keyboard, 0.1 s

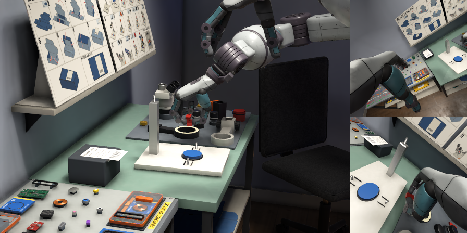R 52 582 1793, -5 100 0, -99 -5 10, 5, tips 24 40 133, 27 73 135, 8 56 79. L 151 235 1268, 0 100 0, 98 0 -22, 119, tips 22 14 152, 30 -130 154, 6 -130 154. Base. Camera 662, 0 30 96, 100 -1 0

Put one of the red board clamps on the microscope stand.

R> d4 f4 s18 e2 x4
